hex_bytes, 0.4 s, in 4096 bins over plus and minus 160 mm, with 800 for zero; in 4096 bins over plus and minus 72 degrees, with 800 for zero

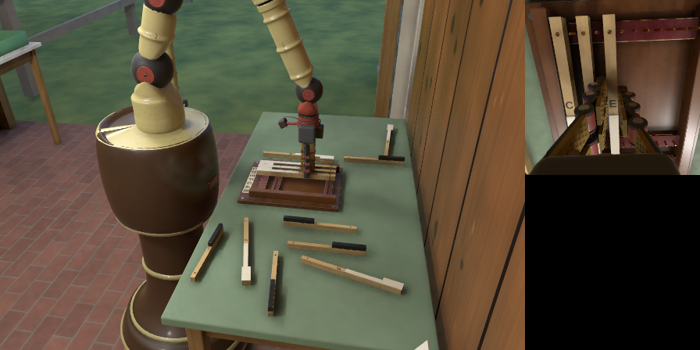R 121 767 1281, 0 100 0, -20 0 -98, 12. Base. Camera 1640, -2 52 85, 100 3 0

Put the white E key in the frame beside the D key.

8007F680D800800800CC0800800800
